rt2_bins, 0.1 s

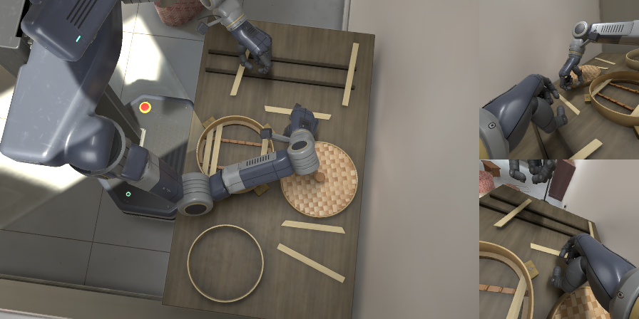R 490 9 50, -22 10 -97, 21 98 6, 12, tips 18 28 106, 17 66 108, 6 43 74, -10 40 66, -22 39 59. L 379 122 137, 20 -47 -86, -87 32 -37, 8, tips 18 -30 106, 18 -64 108, 6 -43 74, -10 -40 66, -21 -39 60. Base. Camera 425 -422 1463, -4 21 -98, 99 14 -1

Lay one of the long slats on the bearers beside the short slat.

0 132 138 124 125 126 137 224 128 128 128 128 128 128 128 128 128 128 128 128 128 128 128 128 128 128 128 128 128 234 128 128 128 128 128 128 128 128 128 128 128 128 128 128 128 128 128 128
